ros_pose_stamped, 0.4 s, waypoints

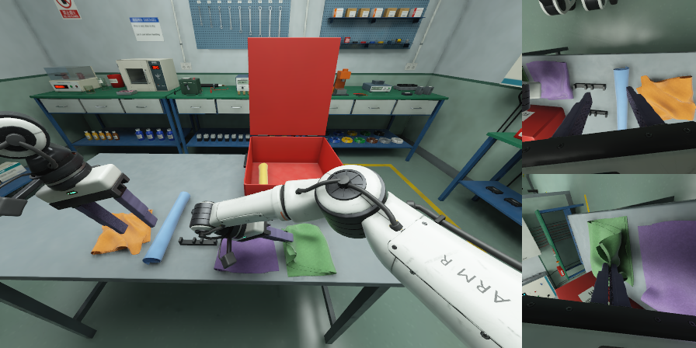R 468 -80 856, 19 -80 -57, 31 60 -73, 4. L 432 310 966, 13 -20 -97, -8 97 -22, 70. Base. Head 0 36. Camera 157 0 1321, 81 0 -59, 0 -100 0
right_pose: {position: {x: 0.4682, y: -0.0796, z: 0.8564}, orientation: {x: 0.101, y: 0.881, z: -0.434, w: 0.155}}
right_gripper: {position: 0.0037}
left_pose: {position: {x: 0.4324, y: 0.3098, z: 0.9658}, orientation: {x: -0.048, y: 0.991, z: -0.106, w: 0.061}}
left_gripper: {position: 0.0700}
base: {forward: 0.0000, left: 0.0000, turn_left: 0.000}
head: {pan: 0.001, tilt: 0.630}

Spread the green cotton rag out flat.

right_pose: {position: {x: 0.4768, y: -0.0746, z: 0.8584}, orientation: {x: 0.155, y: 0.874, z: -0.405, w: 0.217}}
right_gripper: {position: 0.0019}
left_pose: {position: {x: 0.4322, y: 0.3097, z: 0.9661}, orientation: {x: -0.048, y: 0.991, z: -0.106, w: 0.061}}
base: {forward: 0.0001, left: 0.0000, turn_left: 0.000}
head: {pan: 0.001, tilt: 0.632}
